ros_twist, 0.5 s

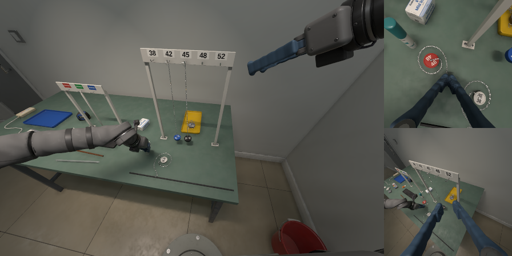R 444 -189 519, 71 38 -59, 47 -88 -1, 26. L 555 235 44, 39 -6 -92, -15 -99 0, 0. Camera 102 -3 631, 72 -3 -69, -4 -100 0

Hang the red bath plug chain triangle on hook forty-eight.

right_twist: {linear: {x: 0.000, y: 0.000, z: 0.000}, angular: {x: 0.00, y: 0.00, z: 0.00}}
right_gripper: {position: 0.026}
left_twist: {linear: {x: 0.041, y: 0.029, z: 0.234}, angular: {x: -0.09, y: -0.29, z: -0.22}}
left_gripper: {position: 0.000}
